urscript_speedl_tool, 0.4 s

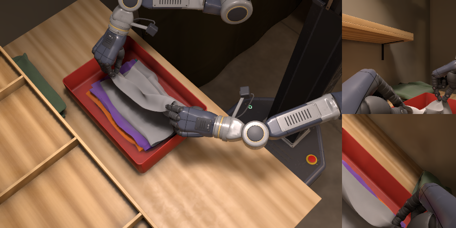R -209 962 665, -5 100 -6, -61 -8 -79, 0, tips 15 38 123, 17 52 124, 6 45 63, -10 43 56, -22 42 51. L -31 913 511, -61 53 59, 77 59 26, 0, tips 15 -43 125, 16 -55 126, 6 -45 63, -10 -43 56, -22 -42 51. Base. Camera 1079, -3 88 47, 100 4 0

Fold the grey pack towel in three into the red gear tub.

speedl(in_tool([-0.027, -0.026, -0.097, -0.15, -0.04, 0.27]), a=5) # right
rq_move(255) # right
set_thumb([0.000, 0.000, 0.000]) # right
set_index([0.000, 0.000, 0.000]) # right
set_middle([0.000, 0.000, 0.000]) # right
set_ring([0.000, 0.000, 0.000]) # right
set_little([0.000, 0.000, 0.000]) # right
speedl(in_tool([0.028, -0.050, -0.029, -0.20, -0.10, -0.05]), a=5) # left
rq_move(254) # left
set_thumb([0.000, 0.000, 0.000]) # left
set_index([0.000, 0.000, 0.000]) # left
set_middle([0.000, 0.000, 0.000]) # left
set_ring([0.000, 0.000, 0.000]) # left
set_little([0.000, 0.000, 0.000]) # left
set_base([0.000, 0.000, 0.000])
